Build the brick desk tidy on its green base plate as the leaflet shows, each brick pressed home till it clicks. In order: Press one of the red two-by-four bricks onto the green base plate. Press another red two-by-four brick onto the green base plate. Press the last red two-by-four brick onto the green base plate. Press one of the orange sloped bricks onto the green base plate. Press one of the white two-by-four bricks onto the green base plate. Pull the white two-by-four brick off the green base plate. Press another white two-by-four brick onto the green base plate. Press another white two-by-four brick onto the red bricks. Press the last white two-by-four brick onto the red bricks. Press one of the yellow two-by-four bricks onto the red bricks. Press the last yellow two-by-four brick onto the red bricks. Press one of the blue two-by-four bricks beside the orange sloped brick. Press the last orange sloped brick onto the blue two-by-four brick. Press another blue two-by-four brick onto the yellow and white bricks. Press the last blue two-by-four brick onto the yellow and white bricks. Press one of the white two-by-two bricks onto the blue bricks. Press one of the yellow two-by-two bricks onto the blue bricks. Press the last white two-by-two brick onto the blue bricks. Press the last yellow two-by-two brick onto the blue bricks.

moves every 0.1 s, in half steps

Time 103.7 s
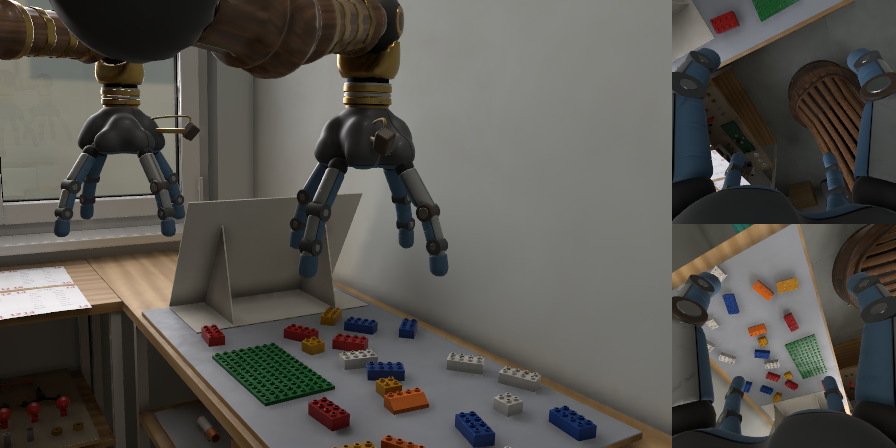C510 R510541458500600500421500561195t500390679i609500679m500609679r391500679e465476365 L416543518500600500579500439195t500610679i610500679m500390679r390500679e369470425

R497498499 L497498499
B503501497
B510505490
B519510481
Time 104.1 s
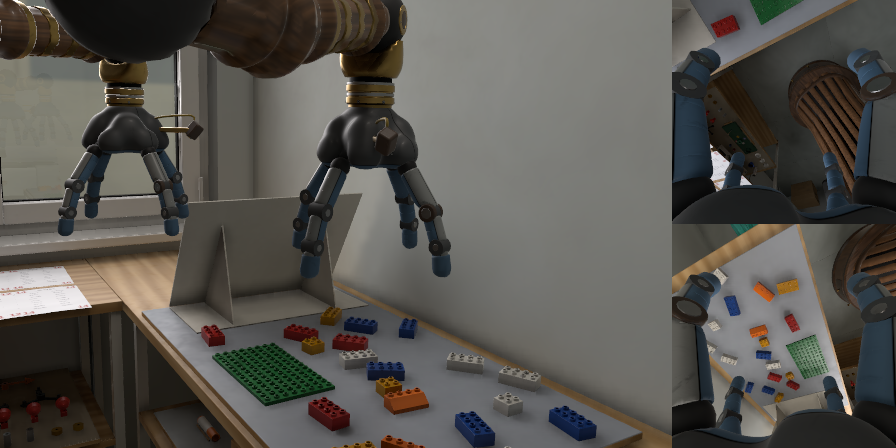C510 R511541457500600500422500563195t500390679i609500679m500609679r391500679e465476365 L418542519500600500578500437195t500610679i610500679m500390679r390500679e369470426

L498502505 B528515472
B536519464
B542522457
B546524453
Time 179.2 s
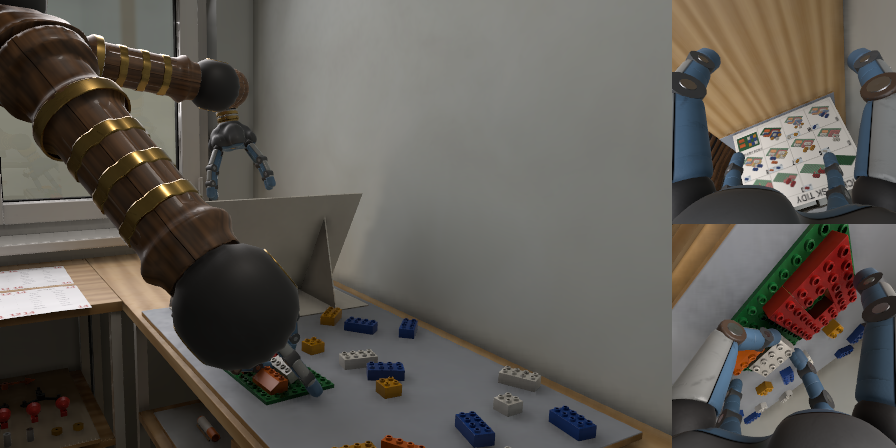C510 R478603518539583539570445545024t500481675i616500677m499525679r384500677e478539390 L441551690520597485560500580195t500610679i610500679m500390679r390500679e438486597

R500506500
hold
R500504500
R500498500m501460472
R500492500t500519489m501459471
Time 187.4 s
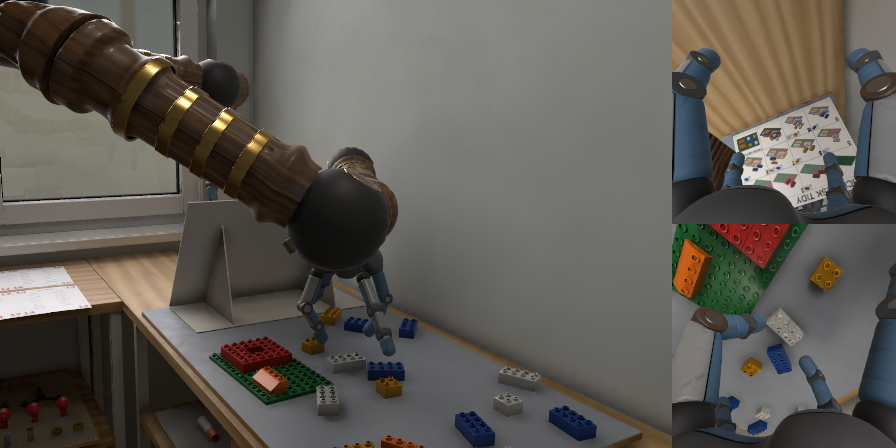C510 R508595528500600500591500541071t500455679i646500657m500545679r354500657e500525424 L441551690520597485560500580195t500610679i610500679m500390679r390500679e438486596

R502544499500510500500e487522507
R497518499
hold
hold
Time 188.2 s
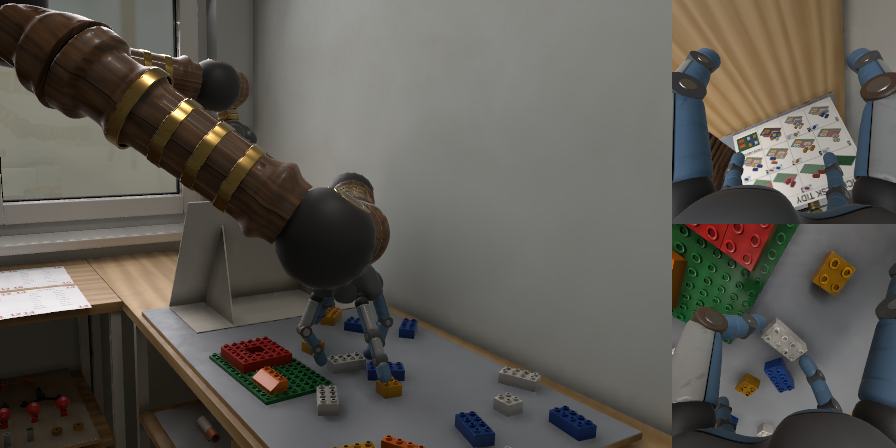C510 R508604528500600500592500539071t500455679i646500657m500546679r354500657e497531424 L441551690520597485560500580195t500610679i610500679m500390679r390500679e438486596

Rt500505500m500495500
R497498499t500505500m500495500
Rt500505500m500495500
R499492498t500501500m500499500
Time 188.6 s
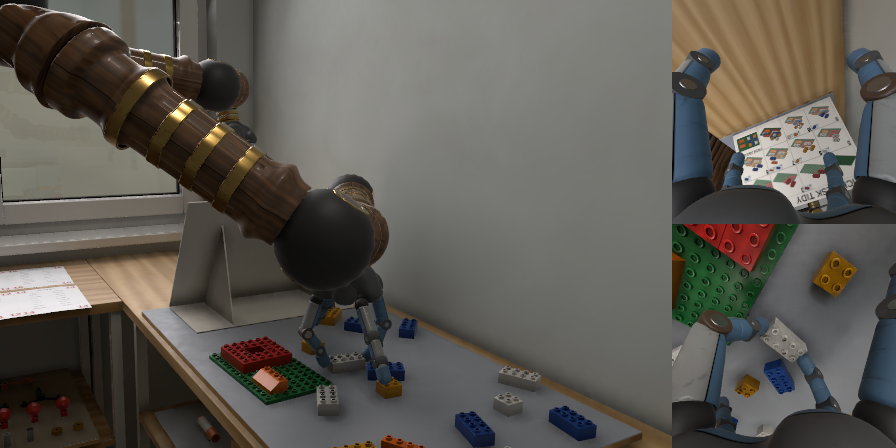C510 R508605528500600500592500539061t500460679i646500657m500541679r354500657e497531424 L441551690520597485560500580195t500610679i610500679m500390679r390500679e438486596

R499474498t500510496i498500502m500484494r503500503
R497456497500496500500t500520491i494500505m500470486r507500506e514478504
R488444491500480500500t500525488i491500508m500464481e520466497
R480442486500462500500i492500507m500466482r508500506e523462492
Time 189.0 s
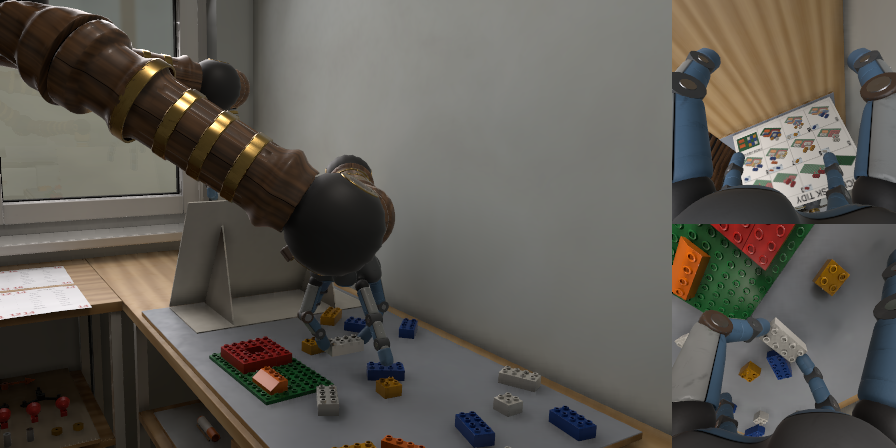C510 R507595527500600500587500549057t500462678i640500663m500538678r360500663e499527423 L441551690520597485560500580195t500610679i610500679m500390679r390500679e438486596

R477458483500450500500t500525488i492500506m500466482r508500506e519466489
R476478481500446500500i492500506r508500506e514470486
R476488479498446501500i494500504r508500505
R476492479498446501500t500524489m500466483r508500505
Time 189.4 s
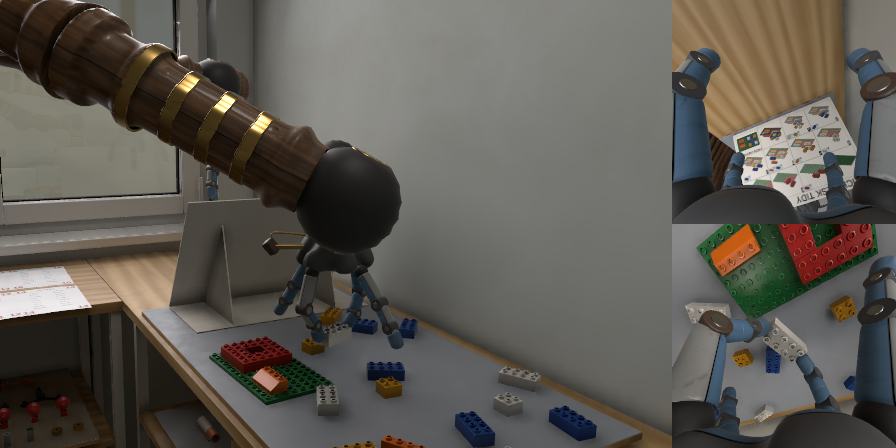C510 R502590523501600500560500580057t500462678i628500671m500538678r370500670e502520419 L441551690520597485560500580195t500610679i610500679m500390679r390500679e438486596

R474496482500446500500r508500505
R474498482500448500500r508500505
R474498480498448501500e511474490
R476498479498446501500e511472490
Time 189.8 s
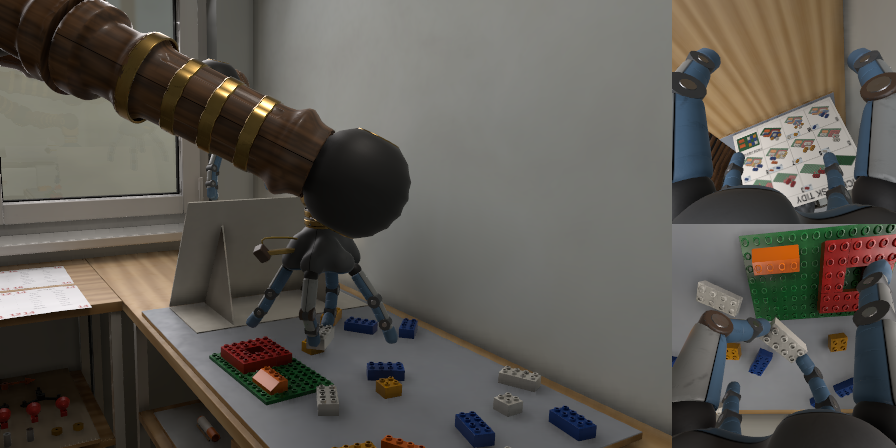C510 R496590519501600500523500597057t500462678i625500674m500538678r379500675e504515415 L441551690520597485560500580195t500610679i610500679m500390679r390500679e438486596

R476498481501446502500e509474490
R476498481501446502500t500523489i504500497m500467484r501500500
R474502480500446500500
R474502480500448500500
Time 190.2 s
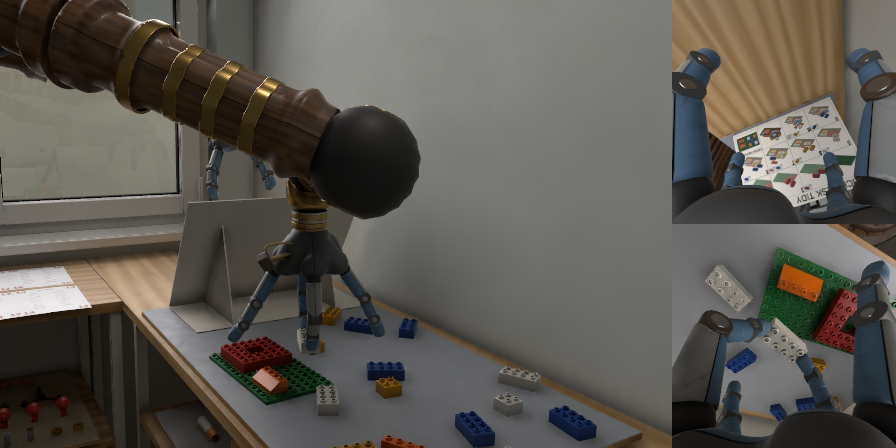C510 R491590515501600500481500598057t500462678i624500674m500538678r380500675e506509412 L441551690520597485560500580195t500610679i610500679m500390679r390500679e438486596

R474506482498448501500r503500501
R476512481498450501500
R480526486500460500500r504500501e503490497
R486534490500474500500
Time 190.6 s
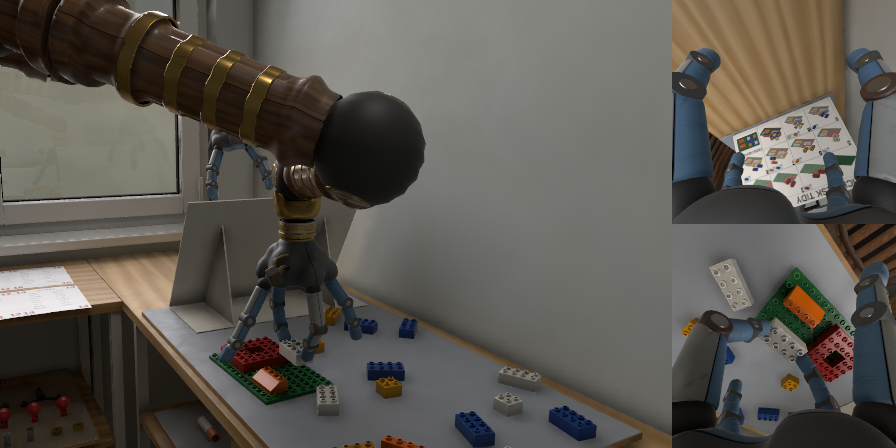C510 R487595511500600500449500586057t500462678i623500675m500538678r384500677e507506411 L441551690520597485560500580195t500610679i610500679m500390679r390500679e438486596

R494522494500486500500
hold
hold
hold
hold
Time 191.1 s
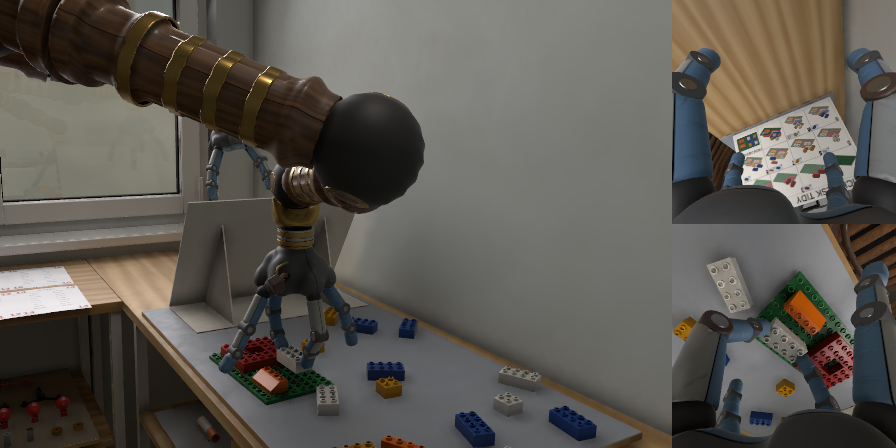C510 R486597511500600500445500584057t500462678i623500675m500538678r385500677e507506410 L441551690520597485560500580195t500610679i610500679m500390679r390500679e438486596

R503510501
R507522502
R503526501
R496524501
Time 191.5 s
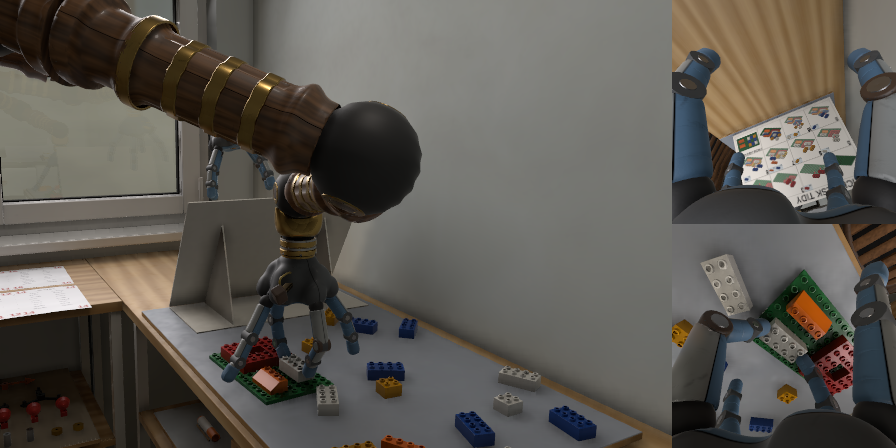C510 R487601511500600500446500584057t500462678i623500675m500538678r385500677e506508411 L441551690520597485560500580195t500610679i610500679m500390679r390500679e438486596

R494514500
R493504498
hold
R499500496
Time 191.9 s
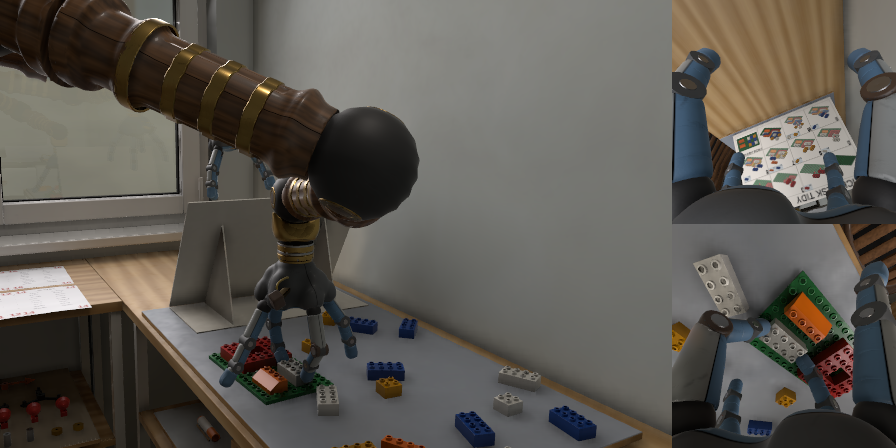C510 R486603511500600500446500584057t500462678i623500675m500538678r385500677e505509411 L441551690520597485560499580195t500610679i610500679m500390679r390500679e438486596

R501502497
R500508500
R500520500
R499530498t500524489m499466483
